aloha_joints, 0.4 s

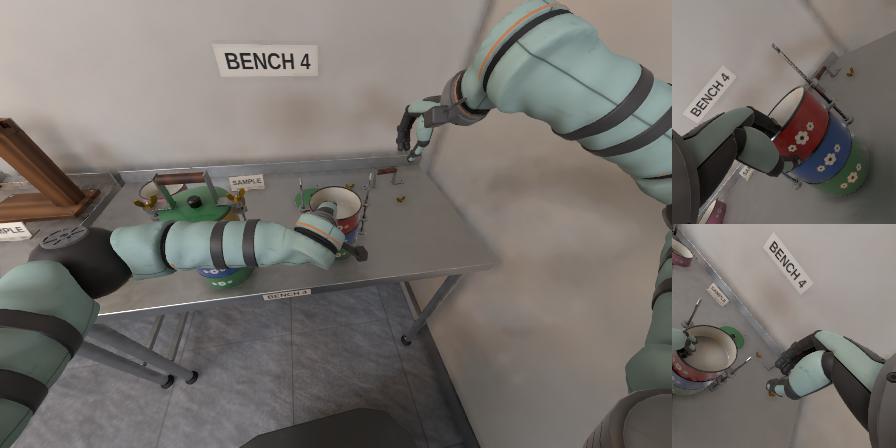R joints 82 81 -39 120 104 -100 86, 507 -233 331, 18 2 -98, 98 9 18, 18, tips 13 24 105, 18 55 105, 4 54 105. L joints 88 25 -76 104 52 -98 117, 525 -93 136, 36 -9 -93, -90 24 -37, 17, tips 13 -24 104, 17 -54 105, 4 -54 105. Torso joints 220. Base. Camera 159 -20 525, 68 -17 -71, -21 -98 3
[1.537, 0.430, -1.325, 1.807, 0.905, -1.712, 2.043, 0.21, 0.013, -0.024, 0.104, 0.017, -0.054, 0.105, 0.004, -0.054, 0.105, 1.439, 1.407, -0.679, 2.100, 1.809, -1.745, 1.495, 0.22, 0.013, 0.024, 0.105, 0.018, 0.055, 0.105, 0.004, 0.054, 0.105, 0.220, 0.000, 0.000, 0.000]

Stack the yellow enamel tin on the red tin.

[1.626, 0.485, -1.247, 1.870, 1.064, -1.792, 2.037, 0.19, 0.013, -0.028, 0.104, 0.017, -0.053, 0.105, 0.004, -0.053, 0.105, 1.440, 1.398, -0.682, 2.090, 1.801, -1.745, 1.490, 0.22, 0.013, 0.024, 0.105, 0.018, 0.055, 0.105, 0.004, 0.053, 0.105, 0.219, 0.000, 0.000, 0.000]
